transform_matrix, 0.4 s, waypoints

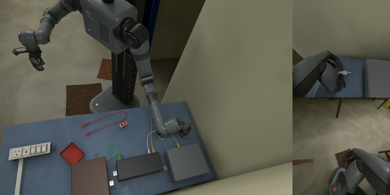R 439 -192 168, 7 56 -83, -6 -82 -56, 6, tips 17 30 108, 25 62 109, 6 44 75, -13 40 67. L 112 720 65, 4 36 -93, 100 -2 4, 0, tips 17 -34 107, 25 -55 108, 6 -45 63, -14 -43 56. Base. Camera 659 653 1049, -50 -24 -83, -62 77 15
right matrix: 0.996 -0.065 0.067 0.439 -0.091 -0.824 0.559 -0.192 0.019 -0.562 -0.827 0.168; gripper: 0.006; thumb: 0.017 0.030 0.108; index: 0.025 0.062 0.109; middle: 0.006 0.044 0.075; ring: -0.013 0.040 0.067
left matrix: 0.003 0.999 0.045 0.112 0.933 -0.019 0.358 0.720 0.359 0.041 -0.933 0.065; gripper: 0.000; thumb: 0.017 -0.034 0.107; index: 0.025 -0.055 0.108; middle: 0.006 -0.045 0.063; ring: -0.014 -0.043 0.056
base: 0.000 0.000 0.000

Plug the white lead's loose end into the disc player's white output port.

right matrix: 0.996 -0.063 0.069 0.439 -0.091 -0.825 0.558 -0.192 0.022 -0.562 -0.827 0.168; index: 0.026 0.063 0.109; middle: 0.006 0.043 0.075; ring: -0.013 0.040 0.066
left matrix: 0.230 0.969 -0.085 0.130 0.874 -0.167 0.457 0.682 0.429 -0.179 -0.885 0.085; gripper: 0.001; thumb: 0.020 -0.045 0.102; index: 0.024 -0.044 0.102; ring: -0.013 -0.043 0.056
base: -0.001 0.000 0.000
